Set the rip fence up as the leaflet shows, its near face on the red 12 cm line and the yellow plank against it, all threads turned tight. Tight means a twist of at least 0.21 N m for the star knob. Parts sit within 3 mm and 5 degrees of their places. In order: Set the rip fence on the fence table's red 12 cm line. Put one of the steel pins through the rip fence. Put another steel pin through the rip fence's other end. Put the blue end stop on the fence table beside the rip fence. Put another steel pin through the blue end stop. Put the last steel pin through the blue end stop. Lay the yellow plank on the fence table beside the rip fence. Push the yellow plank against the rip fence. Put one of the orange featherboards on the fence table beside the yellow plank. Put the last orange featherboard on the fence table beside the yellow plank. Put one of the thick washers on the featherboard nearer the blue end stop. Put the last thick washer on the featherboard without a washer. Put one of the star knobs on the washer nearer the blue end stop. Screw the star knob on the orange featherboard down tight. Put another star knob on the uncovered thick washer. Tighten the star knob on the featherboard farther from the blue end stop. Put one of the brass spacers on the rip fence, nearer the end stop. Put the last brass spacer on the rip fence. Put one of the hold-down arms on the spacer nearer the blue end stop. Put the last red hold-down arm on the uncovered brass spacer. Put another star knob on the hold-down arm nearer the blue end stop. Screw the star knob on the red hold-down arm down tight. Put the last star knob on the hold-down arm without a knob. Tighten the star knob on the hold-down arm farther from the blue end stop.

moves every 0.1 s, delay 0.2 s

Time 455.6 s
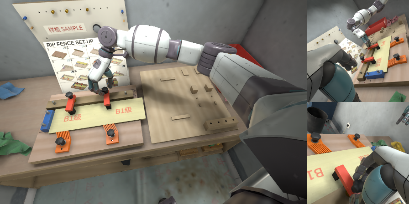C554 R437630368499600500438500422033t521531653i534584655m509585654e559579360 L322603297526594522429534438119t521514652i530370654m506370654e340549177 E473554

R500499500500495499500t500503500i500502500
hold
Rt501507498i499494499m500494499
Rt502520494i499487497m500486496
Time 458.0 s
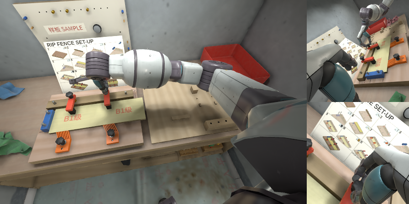C554 R436630367498600498473501596022t522538653i534579654m509580654e561594354 L322603297526594523429534438119t521514652i530370654m506370654e340549177 E473554

R501500500501472497500i499501500m500501500
R503499500500450498500t500499500i500501500e549476510
R504499501500445500500t499498500i500503500m500502500
R502500501499448501500t499495500i500505500m500505500e546476506
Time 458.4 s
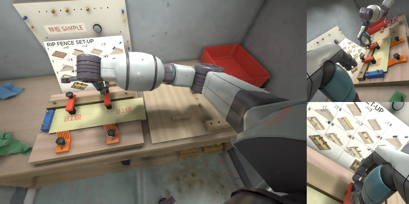C554 R436630367501600500474500596026t522535653i533581654m508582654e555597352 L322603297526594523430535438119t521514652i530370654m506370654e341549177 E473554

R501502500499451500500t500495500i500505500m500504500
R499499501499455501500t500497500m500502500
R500499501498458501500i500501500e516474507
R501500501498461501500
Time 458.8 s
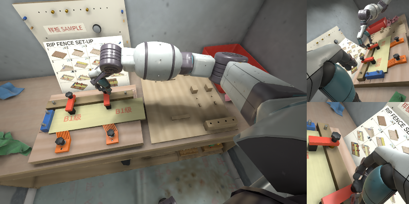C554 R436631367502600501420501559035t521531653i533586654m509586654e572586356 L322603297526594523429534438119t521514652i530370654m506370654e340549177 E473554

R501499502499462501500i500499500
R500500501499463501500
R499499502499463500500i501500500
R499500501499461500500t500503500i500497500m501497500
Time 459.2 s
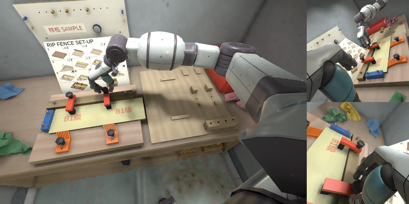C554 R436631367501600501400501498036t521530653i534586654m509587654e575578358 L322603297526594523429534438119t521514652i530370654m506370654e340549177 E473554

R499500501499459500500t500507500i500495500m501493500e468498506
R499500501499457499500t500504500m500496500
R498499500499452499500t500503500i500495500m500499500
R498499499499454499500t500503500i499500500m500501500
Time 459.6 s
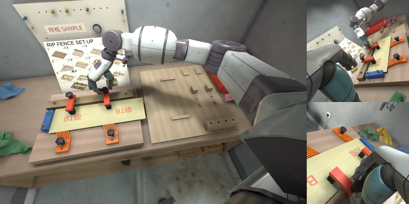C554 R437631368500600501417501444028t522534653i534583655m509582655e567577360 L322603297526594522429534438119t521514652i530370654m506370654e340549177 E473554

R499500500499490499500t500499500i500499500m500499500e487496502
R500501500499530499500t501512497i499494498m499493498
R503500499500545500500t502527491i498486496m499487495
R503499498500544501500t505536486i497481494m499484493
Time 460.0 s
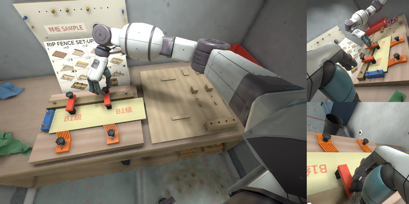C554 R436631368500600500446501416028t522534653i533582655m509583655e554576361 L322603297526594522430534438119t521514652i530370654m506370654e341549176 E473554

R501499498500542501500e536495497
R499498498500540501500i498479493m499485494e529502495
R499498498500539501500e520519489
R500499499500538501500t506532488i497480494m500487495
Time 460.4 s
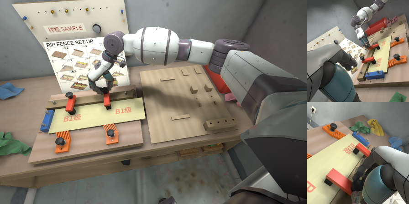C554 R436631368501600500404501473021t520538652i533581654m508578653e569576360 L322603297526594523429534438119t521514652i530370654m506370654e340549176 E473554

R500499499501538501500t506530489i496482494m500489495e506516492
R499499498501538500500t506528490i497483495m500490496
R499499498501540500500t506525491i497484495m500491496
R499499499501543500500t506524492i497485495
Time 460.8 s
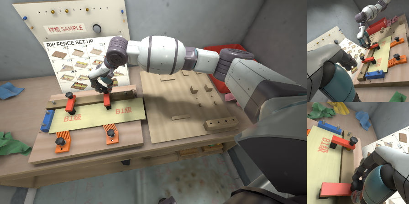C554 R436631367500600499404501529021t520538652i534581655m508577653e576583356 L322603297526594523429534438119t521514652i530370654m506370654e340549177 E473554

R498499499501547499500t505522493m500493497
R498499499501551499500i498486495e458521495
R497499499501554499500t503514496i499491497m500496498
R497499500501555499500t501504500i500498500m500499500e441521491
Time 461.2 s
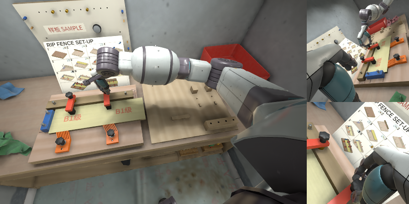C554 R436631367500600499442501581021t521537653i534581655m508577653e569592354 L322603297526594523429534438119t521514652i530370654m506370654e340549177 E473554

R498499499501542499500t501500500i500501500m500501500
R498498499501501498500t501500500
R499498500501464498500i499501500e533482510
R501498500500448499500t500499499i500501500m500499499
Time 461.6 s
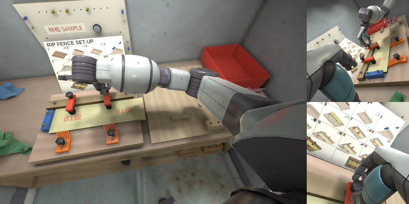C554 R436631367498600499501501600024t520535653i534581655m508578654e550601350 L322603297526594523429534438119t521514652i530370654m506370654e340549177 E473554

R502499500499446500500t500497499i500504500m500502499e551476508
R501499500499448501500t500495500i500505500m501506500
R500499500499452502500m501507501
R499500500499456502500i500501500m501504501e523479506
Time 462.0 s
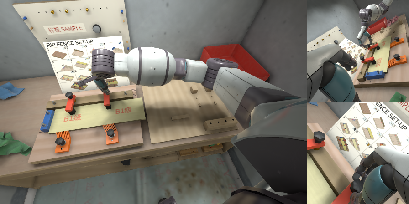C554 R436631367502600500434501575030t521533652i534585655m508581653e565592354 L322603297526594523429534438119t521514652i530370654m506370654e340549177 E473554

R500499501498460501500e513473509
R501499502498462501500
R500499502499462501500
R500501501499462500500
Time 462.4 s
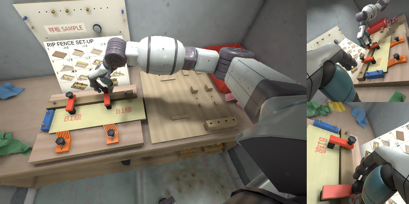C554 R436631367502600501402501521037t521530653i534587655m509587654e575582357 L322603297526594523429534438119t521514652i530370654m506370654e340549177 E473554

R499499501498461500500t500502500i500498500m500499500
R499499501498460500500t500505500i500495500m500495500
R498500500499458500500i500495500m500492500
R498500500499455500500t500504500i500495500m500496500e458496506
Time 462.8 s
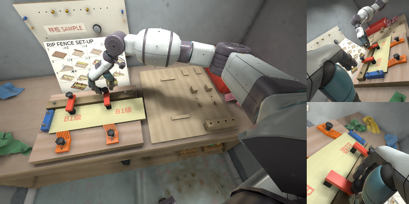C554 R437631368501600501406501465035t521531653i534586655m509586654e571579359 L322603297526594523429534438119t521514652i530370654m506370654e340549177 E473554

R499500500499450499500t500503500i500494500m500502500
R499499500499467499500t500503500
R499500499499508499500t500499500i499499499
R501501499500539499500t500512497i498494498m500493498e537502498
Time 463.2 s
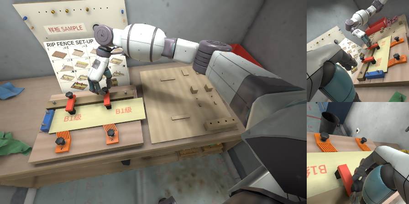C554 R436631368499600500448500415027t522535653i534580655m509583654e555578361 L322603297526594522429534438119t521514652i530370654m506370654e340549177 E473554

R503500499500546500500t502526492i498487496m499485496
R502499499500544501500t505537486i497481494m499481493
R500499499500541501500t505534486m499484493
R499499498500539500500t505533487i497481494m499485494e524511492
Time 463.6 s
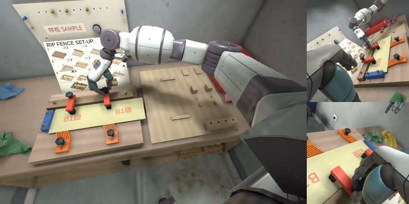C554 R436631368501600500413501450022t520537653i534579655m509580654e563578360 L322603297526594523429534438119t521514652i530370654m506370654e340549177 E473554

R499499499500538500500t505531488i498482494e516523488
R500499499500539501500t505529490i498483495m499487495
R500499499501540501500t504526491i497485495m500488495
R499499498501540500500t504524492i497487496m500490496
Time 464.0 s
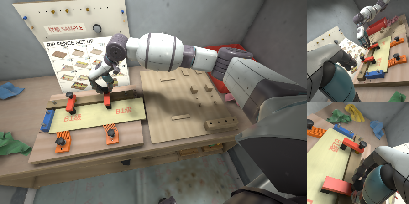C554 R437631367502600499400502499021t520538653i534578655m509579654e574583357 L322603297526594523430534438119t521514652i530370654m506370654e340549177 E473554

R499500499501542500500t504521493
R499500499501545500500t503519494i498488496m499492497
R499500499501549499500
R498500499501553499500t503517495i498490497e452522494
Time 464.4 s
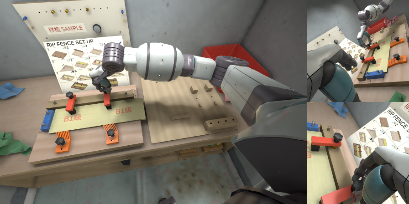C554 R436631367500600499422501562022t521537653i534579655m509579654e573589354 L322603297526594523429534438119t521514652i530370654m506370654e340549177 E473554

R498500500501555499500t501508498i499495499m500497499
R498499500501555498500t501500500i500501500m501500500
R499499499501540498500m500501500e452514491
R499499498501518498500t501500500i500501500m500501500
